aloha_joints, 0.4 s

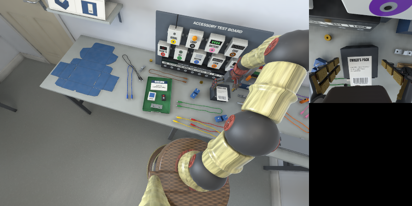R joints 27 28 28 86 1 38 -21, 567 -275 77, 0 1 -100, -11 -99 -1, 132. Torso joints 188. Base. Camera 39 191 908, 43 2 -90, 5 -100 0
[0.477, 0.483, 0.491, 1.506, 0.011, 0.659, -0.375, 1.00, 0.188, 0.000, 0.000, 0.000]

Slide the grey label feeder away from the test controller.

[0.476, 0.526, 0.514, 1.492, 0.011, 0.607, -0.375, 1.00, 0.188, 0.000, 0.000, 0.000]
